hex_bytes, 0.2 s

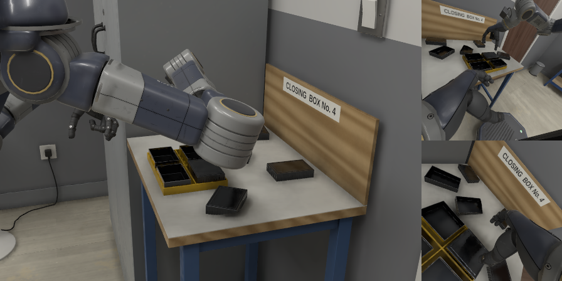R 32 432 1054, 0 100 0, 83 0 56, 84, tips 15 -3 124, 24 96 125, 7 96 125, -10 41 64, -22 40 56. L -307 433 1144, 0 62 -78, -100 0 -1, 77, tips 15 -1 124, 24 -92 125, 6 -92 125, -10 -40 66, -21 -39 60. Base. Camera 514, 0 37 93, 100 -1 0

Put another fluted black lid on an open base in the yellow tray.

7339937D28108094DC2048008008008008008008008008008007FE80C8008008008037FD80280080080031E800800800800800800800800800800800800800800800800800800
